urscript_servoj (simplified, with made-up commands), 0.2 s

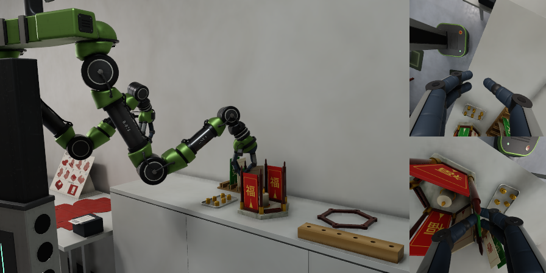R joints 46 19 107 -7 -91 -145, 461 -584 157, 21 17 -96, -21 97 12, 0, tips 0 -9 146, 12 9 146, -12 9 146. L joints -39 33 103 -23 -107 -154, 522 -92 249, -9 2 -100, 100 1 -9, 19, tips 0 19 145, 12 -18 147, -12 -18 146. Torso joints 811. Base. Camera -938 -1103 509, 89 43 -14, 43 -90 -3
right: servoj([0.8065, 0.3302, 1.8733, -0.1283, -1.5943, -2.5310])
right: rq_move(254)
right: set_thumb([0.000, -0.009, 0.146])
right: set_index([0.012, 0.009, 0.146])
right: set_middle([-0.012, 0.009, 0.146])
left: servoj([-0.6806, 0.5765, 1.7978, -0.4034, -1.8685, -2.6793])
left: rq_move(216)
left: set_thumb([0.000, 0.019, 0.145])
left: set_index([0.012, -0.018, 0.147])
left: set_middle([-0.012, -0.018, 0.146])
set_torso([0.811])
set_base([0.000, 0.000, 0.0000])

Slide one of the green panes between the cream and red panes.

right: servoj([0.8053, 0.3280, 1.8695, -0.1287, -1.5892, -2.5293])
right: rq_move(255)
right: set_thumb([0.000, -0.007, 0.145])
right: set_index([0.012, 0.007, 0.145])
right: set_middle([-0.012, 0.006, 0.145])
left: servoj([-0.6809, 0.5770, 1.7965, -0.4034, -1.8680, -2.6789])
left: set_index([0.012, -0.018, 0.146])
set_base([0.000, 0.000, 0.0002])
